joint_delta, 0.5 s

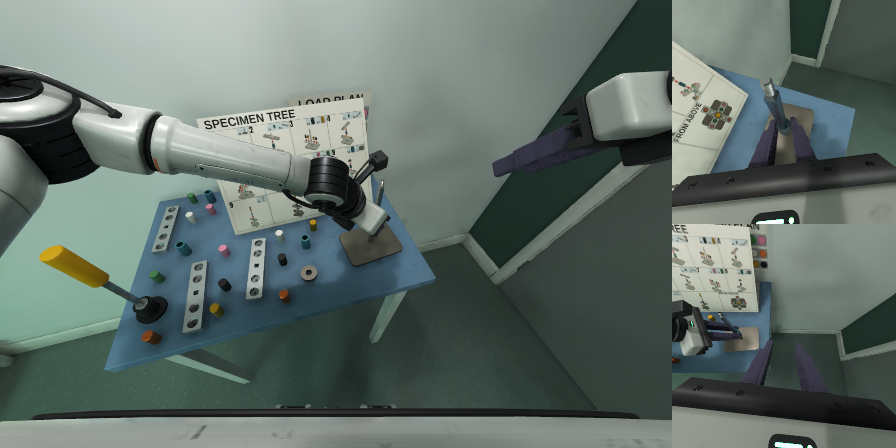R joints 129 76 -98 131 -90 82 49, 438 -281 1101, 57 8 -82, 14 -99 0, 41. L joints 98 13 -112 99 -115 44 55, 504 -94 886, 39 -42 -82, -72 -69 0, 24. Torso joints 343. Base. Head 0 50. Camera 147 0 1308, 65 0 -76, 0 -100 0

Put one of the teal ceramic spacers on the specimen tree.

L452487472476434475531491
